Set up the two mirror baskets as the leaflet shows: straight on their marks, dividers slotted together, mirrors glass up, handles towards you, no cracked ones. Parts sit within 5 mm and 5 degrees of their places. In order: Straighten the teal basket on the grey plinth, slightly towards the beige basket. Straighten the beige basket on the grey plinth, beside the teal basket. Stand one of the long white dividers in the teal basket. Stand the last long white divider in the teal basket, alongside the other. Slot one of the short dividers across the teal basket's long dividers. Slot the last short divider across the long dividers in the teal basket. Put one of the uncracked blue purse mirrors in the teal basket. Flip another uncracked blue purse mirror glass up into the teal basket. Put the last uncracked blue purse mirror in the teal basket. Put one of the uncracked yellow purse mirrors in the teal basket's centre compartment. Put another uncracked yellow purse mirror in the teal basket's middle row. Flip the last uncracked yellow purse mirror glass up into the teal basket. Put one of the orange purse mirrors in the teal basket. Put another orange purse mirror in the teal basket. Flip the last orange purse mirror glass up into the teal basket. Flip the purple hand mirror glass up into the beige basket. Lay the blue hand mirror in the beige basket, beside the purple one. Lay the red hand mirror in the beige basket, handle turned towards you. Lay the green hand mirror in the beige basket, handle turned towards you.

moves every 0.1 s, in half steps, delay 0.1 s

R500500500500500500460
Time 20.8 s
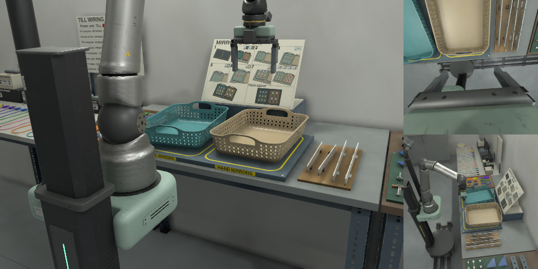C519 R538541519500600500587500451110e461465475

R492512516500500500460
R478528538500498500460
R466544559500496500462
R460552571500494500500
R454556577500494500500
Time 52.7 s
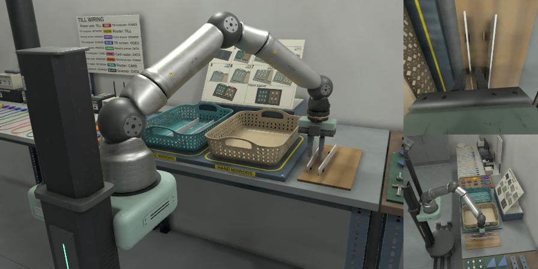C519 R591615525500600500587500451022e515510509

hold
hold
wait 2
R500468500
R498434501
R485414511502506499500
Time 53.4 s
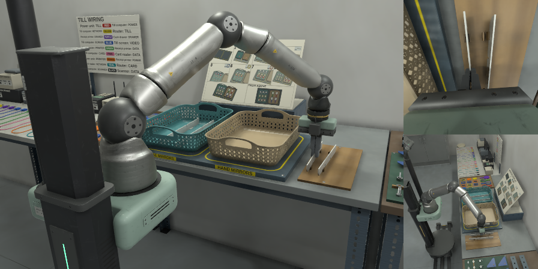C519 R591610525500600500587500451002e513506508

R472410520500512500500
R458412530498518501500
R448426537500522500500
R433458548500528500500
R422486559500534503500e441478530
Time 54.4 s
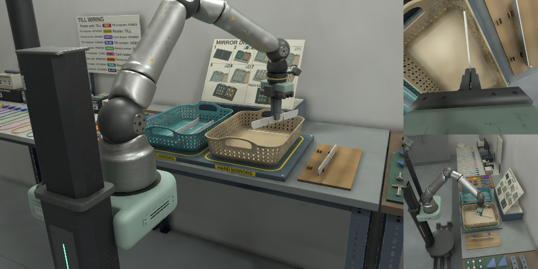C519 R559588548500600500554500416002e484489516

R417500562501536502500
R417500562501536502500
R415502563500538500500
R417502562498538501500
R417502562498536501500
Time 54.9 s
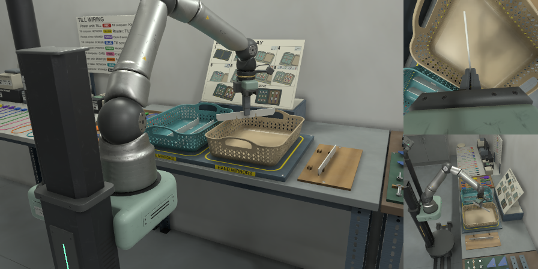C519 R536588566501600500521500402002e468488522

R417502562500536500500e442510522
R416500561502538499500e441512520
R417500562501538502500e444514518
R417502562501536502500
R418502561500536500500
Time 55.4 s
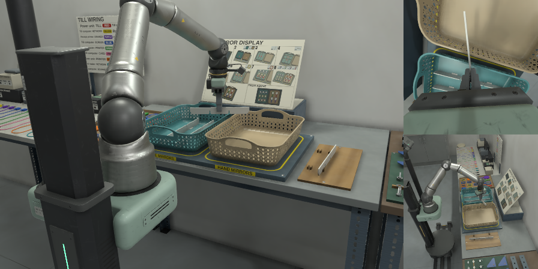C519 R512588584500600500484500401002e453491527

R418504561500536500500
R425522556500534500500
R436542548500528500500
R461552528501516502500
R485550511501506502500
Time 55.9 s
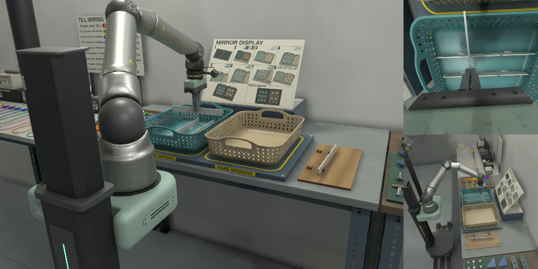C519 R491593599500600500454500411002e440499534

R498530501
R500512500
hold
hold
hold
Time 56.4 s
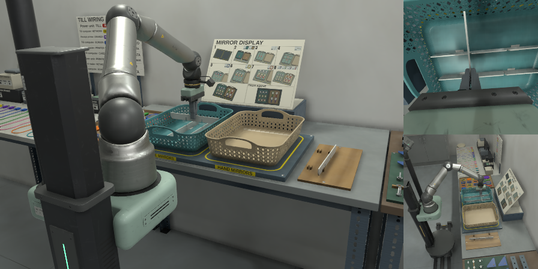C519 R489601601500600500452500413002e440502536

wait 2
R500514500
R500528500
R500532500
R502526499502500499500
R500524497e493514507
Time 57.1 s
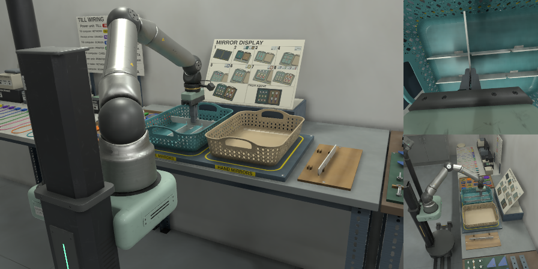C519 R489605601500600500452500413002e440504538

R500522500e494516509
R498522501e499512508
R500520500e502508506
R500514500
hold
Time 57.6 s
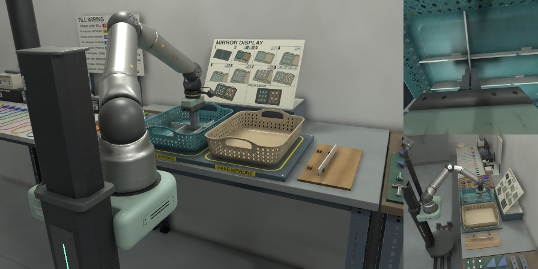C519 R489612600500600500452500412002e440507540

hold
R500500500
hold
hold
hold
R500500500500500500514
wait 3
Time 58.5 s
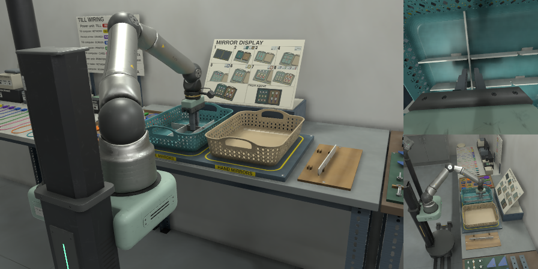C519 R489612600500600501452501412016e440507540

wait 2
R500468500
R505438496500498500506
R528432477500488500500
R557442459500478500500
R574452445498472501500
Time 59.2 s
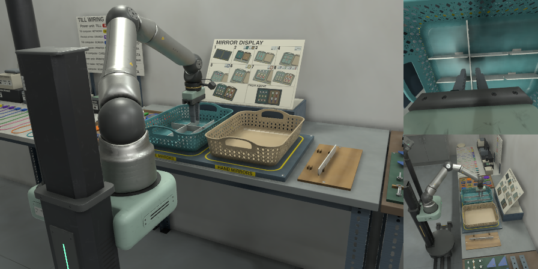C519 R492602599500600501455501411022e441501536

R578462441497470500500
R580474440499468498500
R582480439500468500500e545476477
R585488437500468500500e548484481
R585496437500466500500
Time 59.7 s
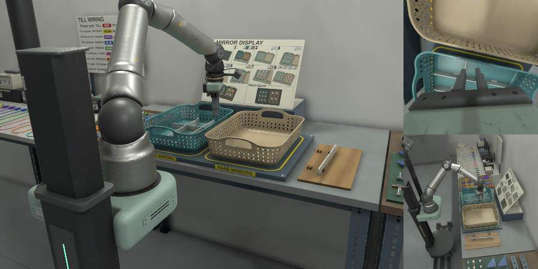C519 R514592582500600500483500401022e454492528

R585500437500466500500
R585500437499468498500
R583500438499468498500
R583498438500466500500
R585500437500466500500
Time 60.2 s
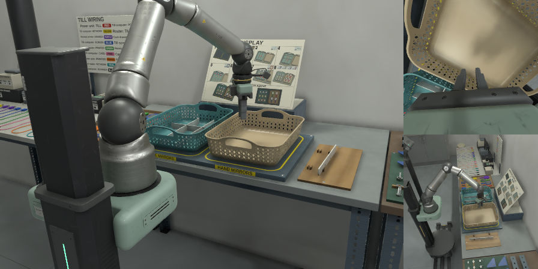C519 R537591564501600500515500401022e469489522

R585500437500468500500
R583500438500468500500e557510484
R585500437500466500500e554512483
R583500438500466500500
R585500437499468498500
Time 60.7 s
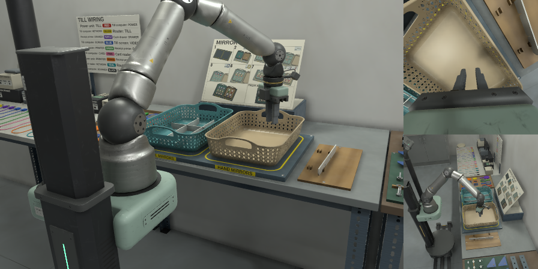C519 R561591547500600500546500411022e486491517

R585504437499468498500
R583510438500466500500
R583522438500468500500
R580532440502470499500
R575542444502470499500
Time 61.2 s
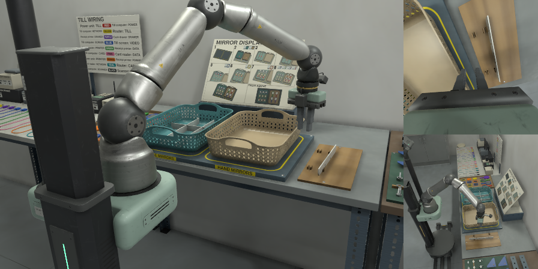C519 R585594529500600500572500430022e505498509

R569548448499472498500
R544554468499484498500
R516552488502494499500
R503532498
hold
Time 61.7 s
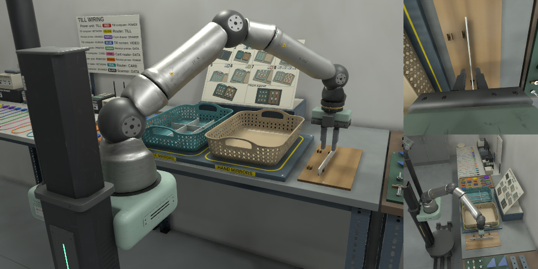C519 R599608518500600500584500446022e519510503

hold
hold
hold
R498514501
R500528503e504518512
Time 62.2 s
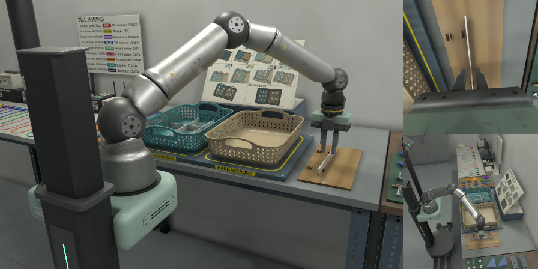C519 R599609518500600501584500446022e519510504

R500532500498500501500e505520514
R500526500e506514505
R502514499
R500506500
hold
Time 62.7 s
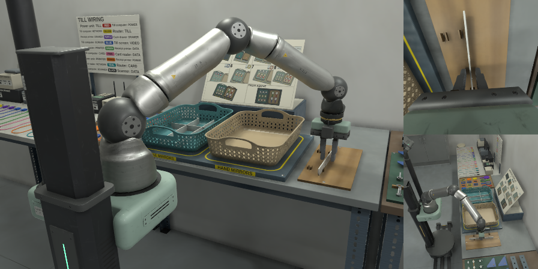C519 R599615518500600500584500446022e520514505

hold
R500500500500500500478
hold
hold
hold
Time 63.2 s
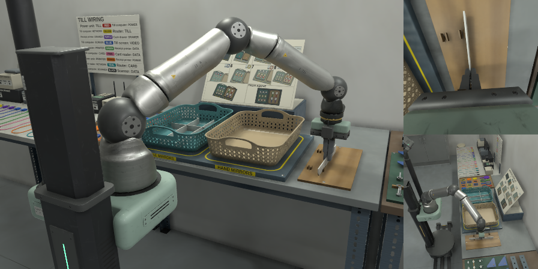C519 R599615518500600500584500446002e520513505

hold
hold
R500466500
R495432504500502500500
R472416513500510500500
R450420523500518500500
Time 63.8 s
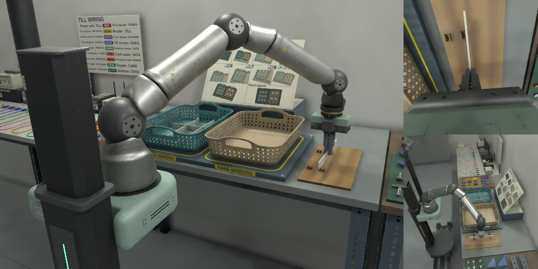C519 R598605519500600500583500444002e515506505

R435426532500522500500
R425436536498526501500
R415454543498530501500
R408470547500532500500e422458522
R405488546501534502500
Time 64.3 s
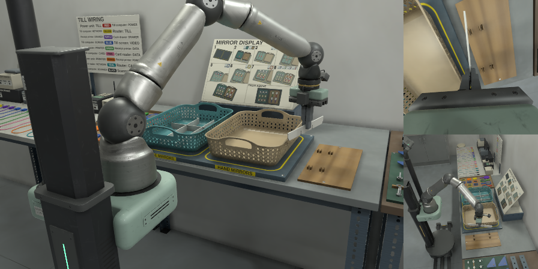C519 R580589528501600500569499428002e500493508

R403498547500534503500
R403500547498534501500
R403500547500534500500
R403502547500534500500
R405502549500534500500
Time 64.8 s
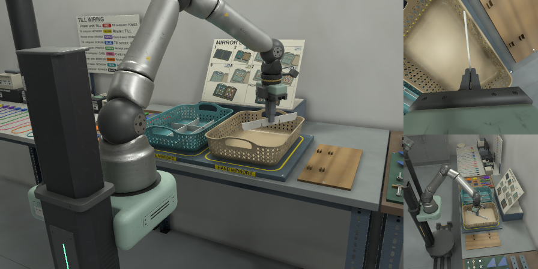C519 R553587541501600500542500409002e479484512

R403502550500534500500
R403502547501534502500e434490511
R403502547500534503500e435494509
R403502550498534501500e440496506
R403502547500534500500e439496504
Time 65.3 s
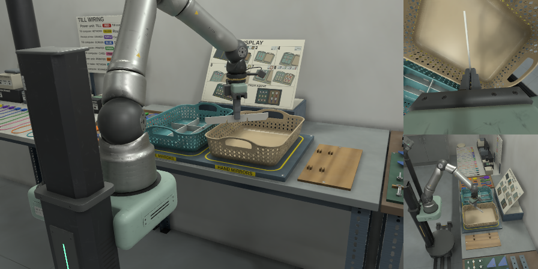C519 R526588555500600500509500400002e461481514

R403500547500534500500
R403502547501534502500
R405502549501534502500
R405502549500534500500
R403504547500534500500
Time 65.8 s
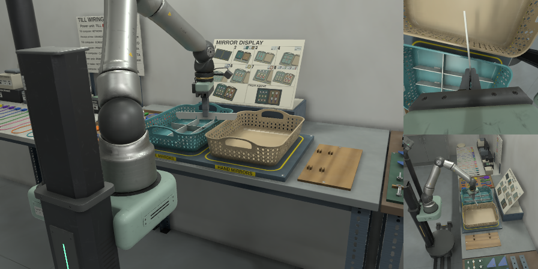C519 R499588568500600500476500403002e445480515

R409520545500532500500
R424538538500528500500
R453554524501516502500
R483554507501506502500e488528528
R498534501
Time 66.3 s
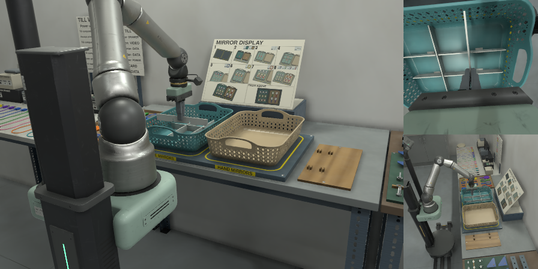C519 R477596579500600500452500412002e432486520

hold
hold
hold
hold
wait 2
R502514499
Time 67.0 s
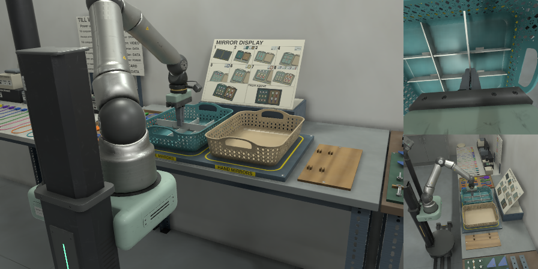C519 R477601579500600500451500413002e432488522

R502530499
R502532499
R500524500
R500522500
R500524500
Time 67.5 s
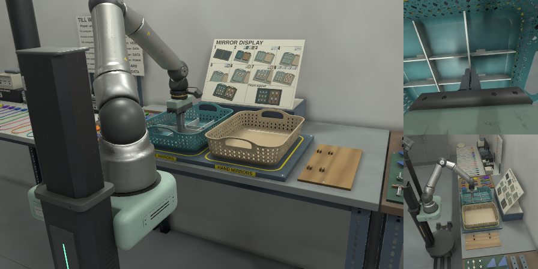C519 R477607579500600500451500413002e432491525

R500522500
R500520500
R500512500
R500504500
hold
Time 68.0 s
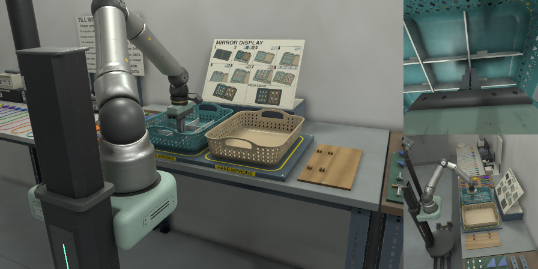C519 R477612579500600500451500413002e433493527

hold
R500500500
hold
hold
hold
R500500500500500500514
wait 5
R500478500
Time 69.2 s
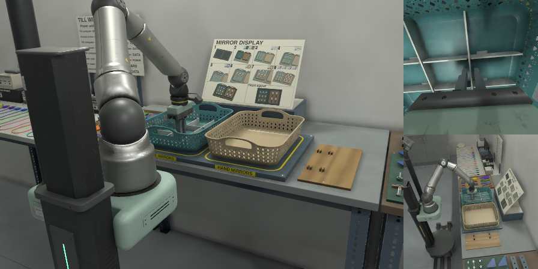C519 R477612579500600500451500413016e433493527

R498454501
R492436503
R487428507
R479424512
R474430516
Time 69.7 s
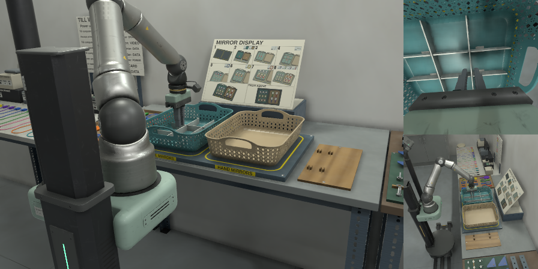C519 R476599580500600500451500413016e431487521

R478444514
R484460509
R491480504
hold
hold
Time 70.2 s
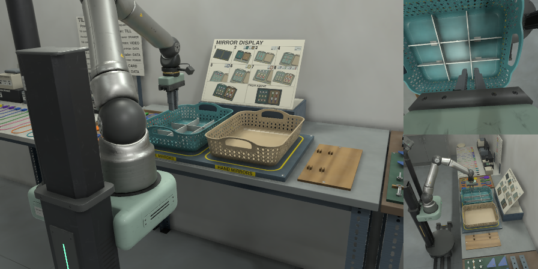C519 R470585582500600500451500413016e429483515

hold
B500504500
B500514500
B500529500
B500542500
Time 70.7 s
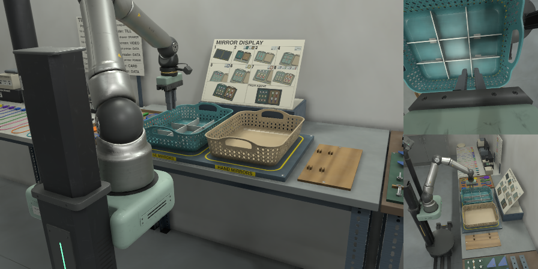C519 R467585584500600500451500413016e427483516

B500552500
B500556500
B500556500
B500551500
B500542499
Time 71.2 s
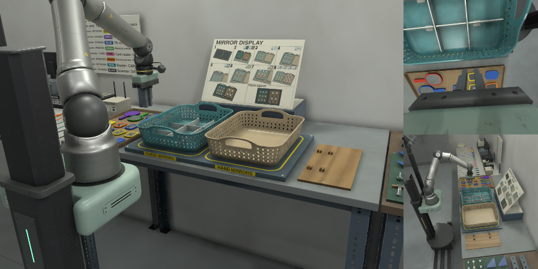C519 R441585599500600500451500413016e403483529

B500529499
B500514500
hold
hold
hold
